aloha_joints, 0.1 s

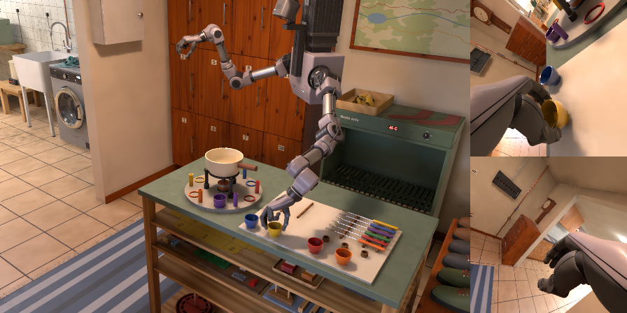R joints 60 26 100 28 -95 0, 644 -405 500, 46 -2 -89, 89 9 45, 30, tips 15 25 125, 22 69 125, 5 70 125, -11 40 66, -27 38 59. L joints 25 56 45 78 -56 -77, 463 745 46, 13 28 -95, -91 43 0, 49, tips 15 -15 124, 23 -79 125, 5 -79 125, -11 -40 61, -27 -37 56. Torso joints 731. Base. Camera 980 1982 931, -25 -88 -41, -97 26 3
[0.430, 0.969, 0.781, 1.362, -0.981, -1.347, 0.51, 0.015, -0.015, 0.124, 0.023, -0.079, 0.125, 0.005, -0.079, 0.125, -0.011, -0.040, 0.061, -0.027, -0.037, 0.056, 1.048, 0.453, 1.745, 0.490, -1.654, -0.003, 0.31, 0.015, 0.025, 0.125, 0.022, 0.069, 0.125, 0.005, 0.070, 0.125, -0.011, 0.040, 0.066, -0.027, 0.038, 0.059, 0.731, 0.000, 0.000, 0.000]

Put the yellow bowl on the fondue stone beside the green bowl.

[0.423, 0.973, 0.792, 1.364, -0.981, -1.338, 0.36, 0.017, -0.032, 0.122, 0.022, -0.069, 0.124, 0.005, -0.070, 0.124, -0.011, -0.040, 0.058, -0.027, -0.037, 0.054, 1.048, 0.453, 1.745, 0.490, -1.655, -0.003, 0.31, 0.015, 0.025, 0.125, 0.022, 0.069, 0.125, 0.005, 0.070, 0.125, -0.012, 0.041, 0.066, -0.027, 0.038, 0.059, 0.731, 0.000, 0.000, 0.000]
